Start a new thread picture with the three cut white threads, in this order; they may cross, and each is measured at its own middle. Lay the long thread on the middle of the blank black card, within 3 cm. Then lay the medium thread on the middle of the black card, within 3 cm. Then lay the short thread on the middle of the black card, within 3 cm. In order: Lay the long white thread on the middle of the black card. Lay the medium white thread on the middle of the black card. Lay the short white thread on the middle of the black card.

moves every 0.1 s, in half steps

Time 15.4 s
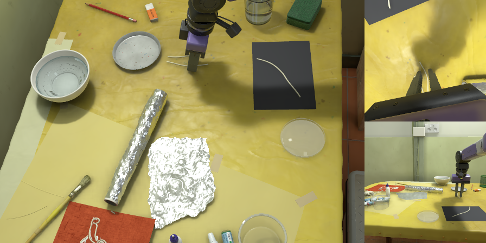C559 R481761448480598503485500401020e577673444

hold
hold
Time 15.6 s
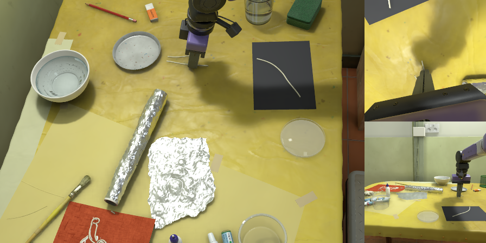C559 R481761448480598503485500401000e577673445

R502498497
R502494497
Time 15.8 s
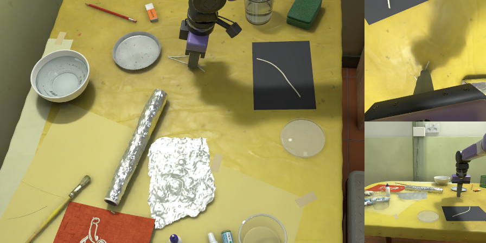C559 R481761448480598503485500401000e577673445

R503490499
R502478501
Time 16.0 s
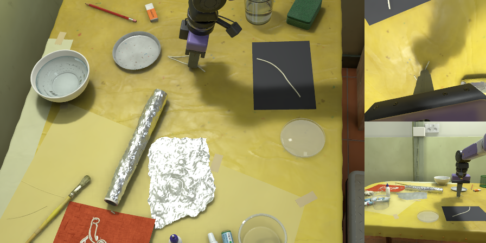C559 R481760448480598503485500401000e577673445

R502466501
R501462498
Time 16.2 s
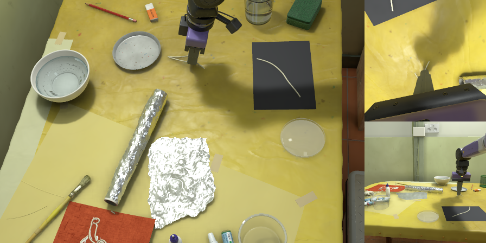C559 R481756448480598503485500401000e578671447

R503464499
R503476499
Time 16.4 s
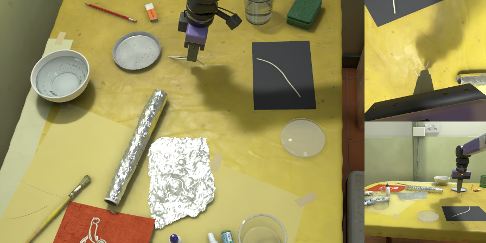C559 R481753448480598503485500401000e578669449

hold
hold
hold
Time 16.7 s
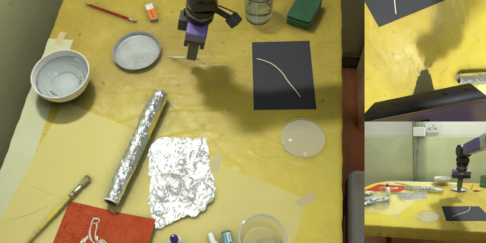C559 R481752448480598503485500401000e578669449

R518484494
R539474491503500499500
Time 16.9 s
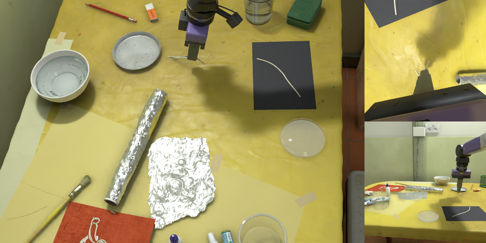C559 R481752448480598503485499401000e579668452

R562470491
R580472484
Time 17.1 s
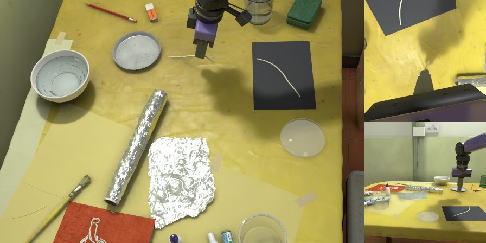C559 R488748446480598504485501401000e584665460

R592480484
R599492481e562498571
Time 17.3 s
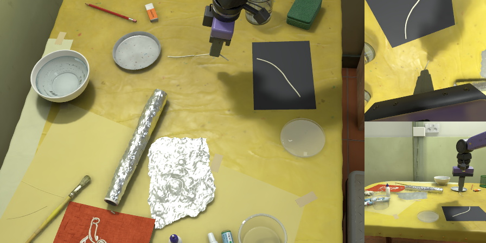C559 R498746444480598504485501401000e591663470

R599498481498502499500
R599500481
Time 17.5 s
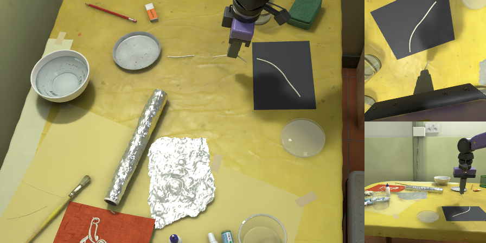C559 R509746442479598504484501401000e598663477

R599502481499502497500
R599502481499502497500
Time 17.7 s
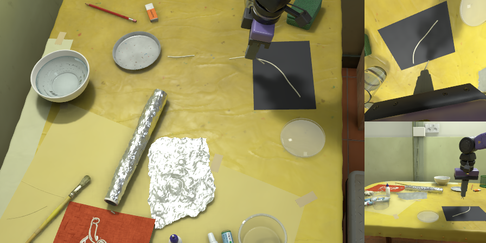C559 R517746441480598504484501401000e604663482

R599506481
R593510482498502499500
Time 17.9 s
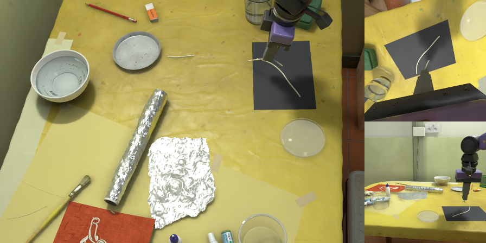C559 R530747439480598504483501402000e610662487

R572530486
R547548489
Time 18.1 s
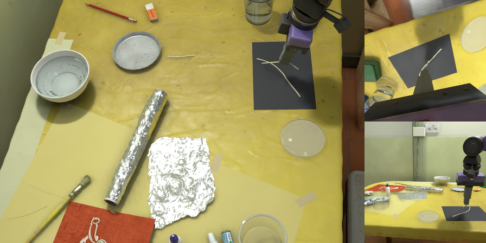C559 R538750437480598504482500402000e614664489

R523548493e508536498
R508536498
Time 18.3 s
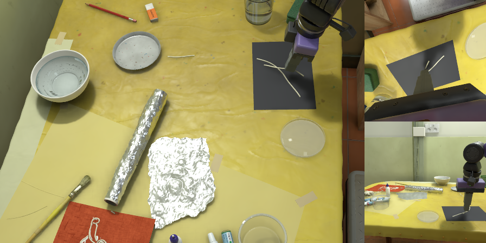C559 R541756436480598504482500402000e616668489

R502520501
hold
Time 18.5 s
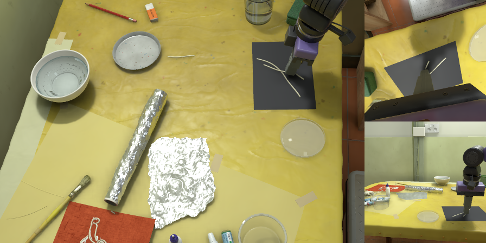C559 R541759437481598504482500402000e616670489

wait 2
R501496498500500500520
hold
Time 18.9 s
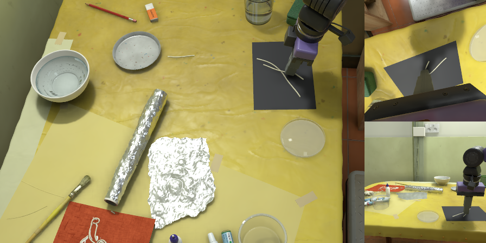C559 R541759437481598504482500402000e616670489

hold
hold
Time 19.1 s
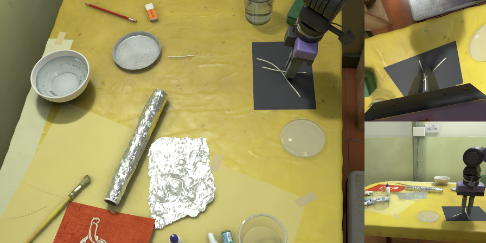C559 R541759437481598504482500402014e616670489

hold
hold
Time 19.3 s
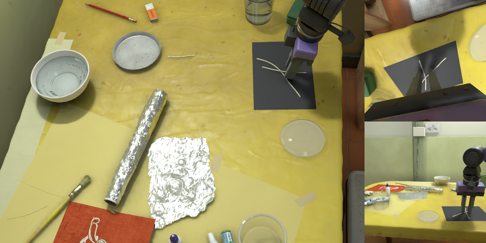C559 R541759437481598504482500402020e616670489

R501488498
R500468500501500503500
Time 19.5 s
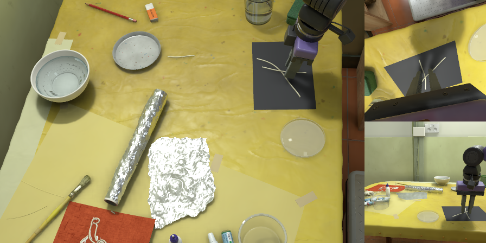C559 R541757436480598504482500402020e616669489

R486452503
R459446513501502503500
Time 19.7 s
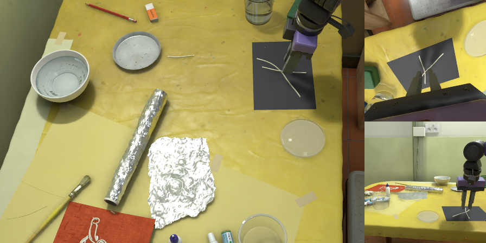C559 R540753437479598504482500402020e616666489

R431456521
R410476527501500503500
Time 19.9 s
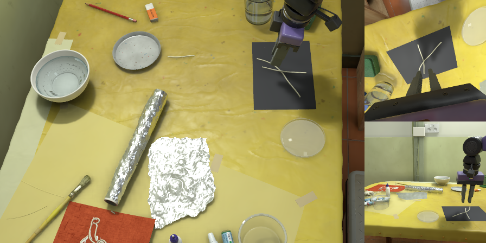C559 R530748440479598504481500402020e612663488

R402490529
R399496530501500503500e449508461
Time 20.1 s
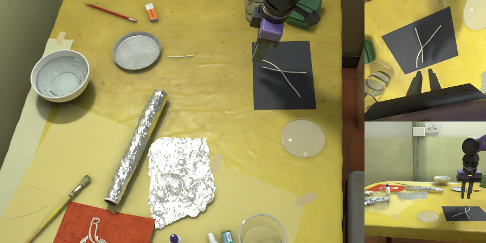C559 R519748443478598504481500402020e607663484

R398498529e446510455
R399498530502500504500e444510449
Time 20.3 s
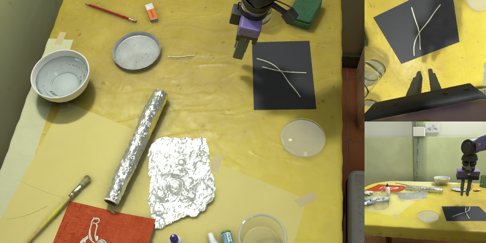C559 R507748447478597504481500402020e600664479

R398496531
R398498531
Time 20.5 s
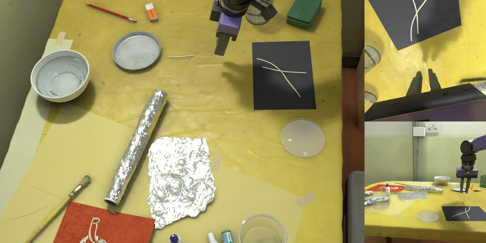C559 R499748449477597505481500402020e594665473

R405500528
R420502523501502503500
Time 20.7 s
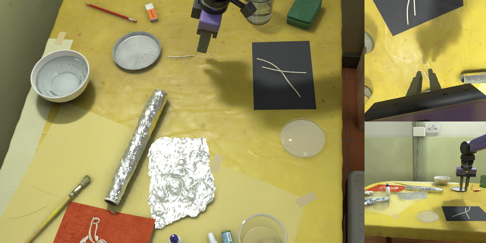C559 R486748453477597504481500402020e586666463

R434506520
R456518515
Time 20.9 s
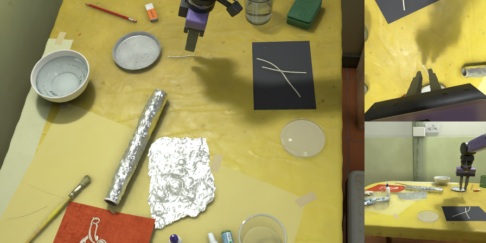C559 R479749455477597504481500402020e580667454

R474528508
R490522505
